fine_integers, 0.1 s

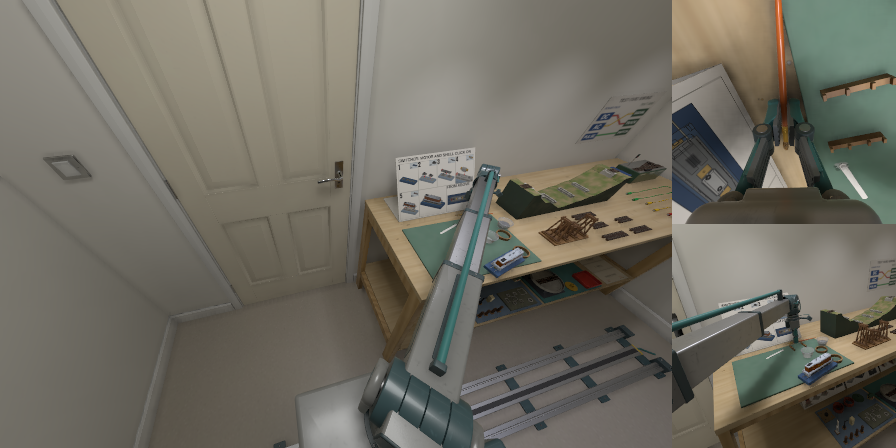R 685 -699 15, -1 -5 -100, -97 25 0, 6. Base. Camera 34 150 756, 69 -18 -70, -25 -97 0
68482,-69909,1524,18999,-24526,473,600,0,0,0

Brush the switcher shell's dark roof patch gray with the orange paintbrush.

68503,-69915,1461,18992,-24515,464,0,0,2,1
